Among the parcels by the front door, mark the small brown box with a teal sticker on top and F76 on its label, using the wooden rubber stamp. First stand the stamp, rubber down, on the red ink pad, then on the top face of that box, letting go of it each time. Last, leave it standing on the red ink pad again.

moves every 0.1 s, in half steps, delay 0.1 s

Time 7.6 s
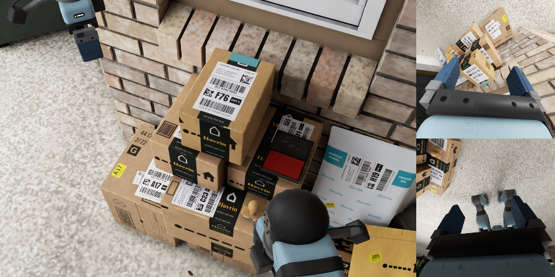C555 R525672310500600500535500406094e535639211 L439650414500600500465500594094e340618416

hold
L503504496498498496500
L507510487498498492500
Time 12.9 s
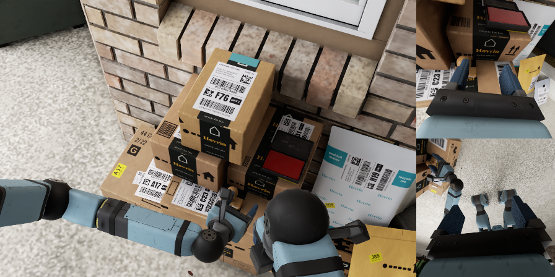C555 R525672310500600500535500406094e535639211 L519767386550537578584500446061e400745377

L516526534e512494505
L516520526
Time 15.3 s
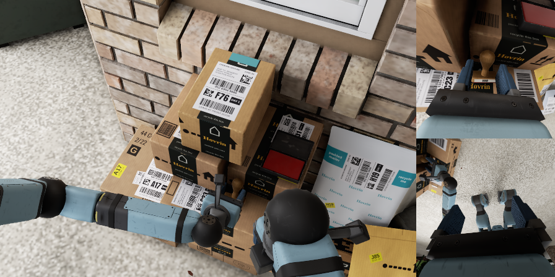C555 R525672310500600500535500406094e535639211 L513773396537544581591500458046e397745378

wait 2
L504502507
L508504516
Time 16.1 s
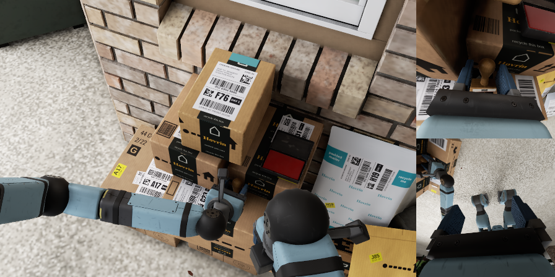C555 R525672310500600500535500406094e535639211 L515774402538544582591500458046e399744379

L506502511
L502500504
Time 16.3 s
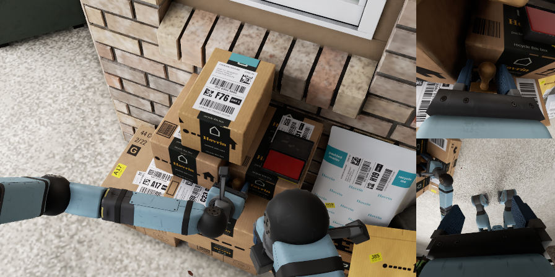C555 R525672310500600500535500406094e535639211 L516775404538543582591500458046e400744379

hold
L500500500500500500480
hold
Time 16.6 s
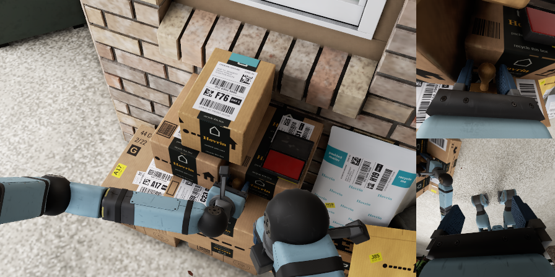C555 R525672310500600500535500406094e535639211 L516775404538543582591500458046e400743379

L500500500
hold
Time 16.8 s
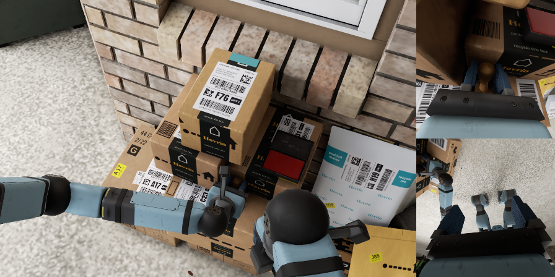C555 R525672310500600500535500406094e535639211 L516775404538543582591500458030e400743379

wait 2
L498494492
L496486484e497498504
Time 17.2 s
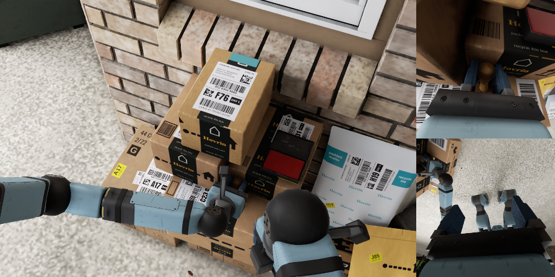C555 R525672310500600500535500406094e535639211 L516775403538543582591500458030e400743379

L497472472e499498503
L498458467
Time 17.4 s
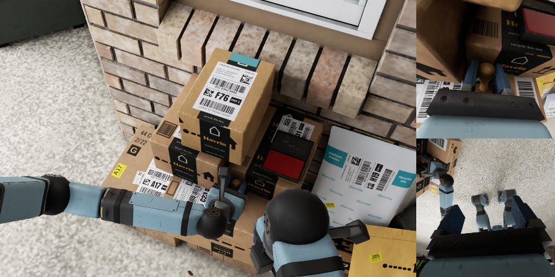C555 R525672310500600500535500406094e535639211 L516773401538543582591500458030e400743379

L505438466
L514420470e518494504
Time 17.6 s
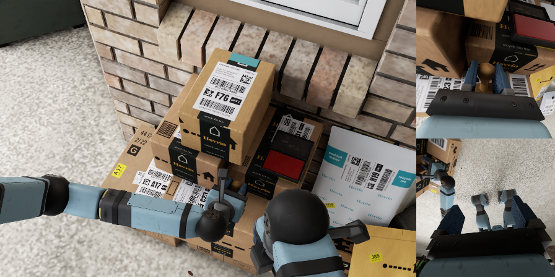C555 R525672310500600500535500406094e535639211 L515767397538544582591500458030e400744379

L526414472502502499500e532490508
L538416473505506497500e540490503
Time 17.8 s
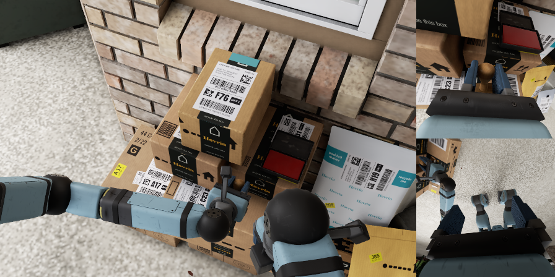C555 R525672310500600500535500406094e535639211 L517758394538543582591500458030e402743379

L548422472507508496500e546488498
L552428475509508495500e551484498
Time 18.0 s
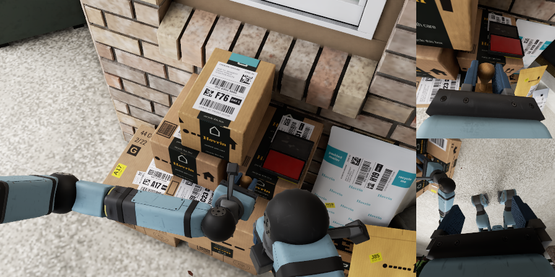C555 R525672310500600500535500406094e535639211 L522749391541541582590500455030e406742380

L550436478509508495500
L540448481507508496500
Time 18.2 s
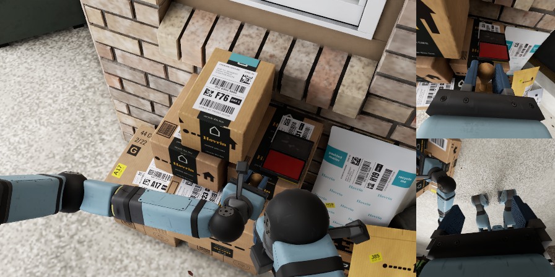C555 R525672310500600500535500406094e535639211 L528741388544538582588500453030e412740379

L527464488504506498500
L517480493502504499500
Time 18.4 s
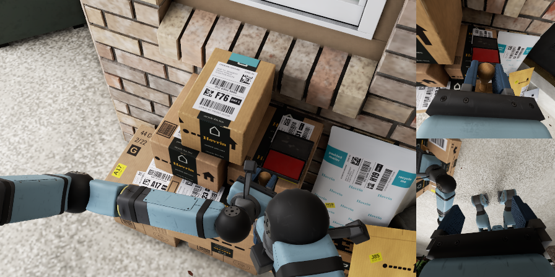C555 R525672310500600500535500406094e535639211 L532736386546535581587500450030e416739379

L507492496
hold
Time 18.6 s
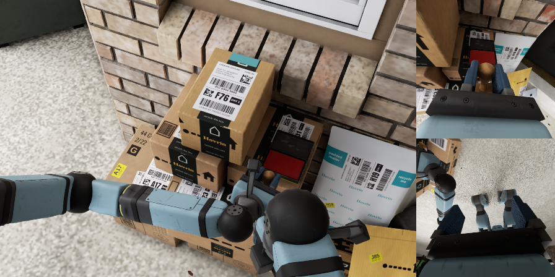C555 R525672310500600500535500406094e535639211 L533734386547535581586500449030e418738378

hold
L500500500
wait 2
L503500505504500500500
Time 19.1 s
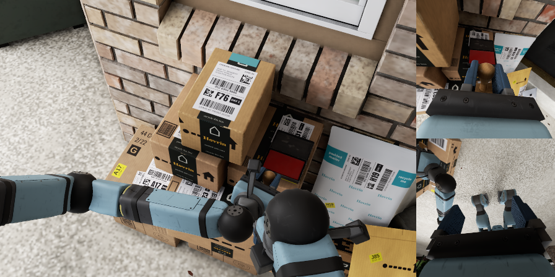C555 R525672310500600500535500406094e535639211 L533734385547535581586500449030e418738378

L507502512508500498500
L513502525512500493500e501490515
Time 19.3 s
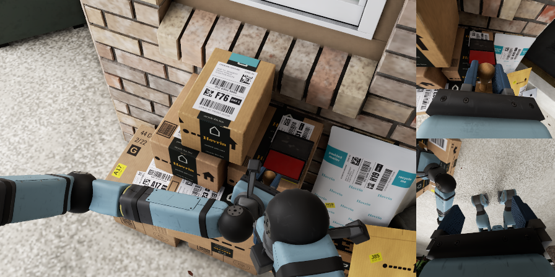C555 R525672310500600500535500406094e535639211 L534734386547534581586501449030e418738378

L519502535518500491500e504486520
L525502548526500489500
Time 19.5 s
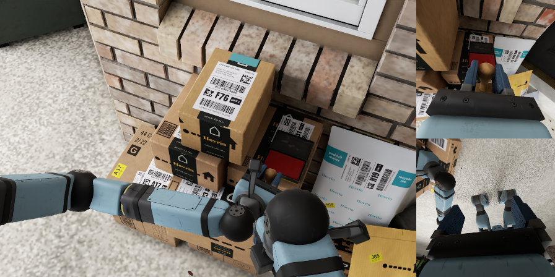C555 R525672310500600500535500406094e535639211 L535734388548529583586501450030e418737380

L528504553530500489500
L529504555530502489500
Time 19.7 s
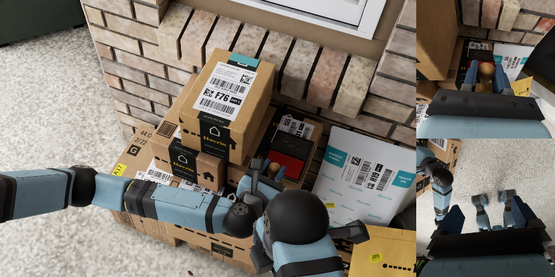C555 R525672310500600500535500406094e535639211 L538734393549519585587502450030e419736382

L529504555531502486500
L528506553529500487500e521478514
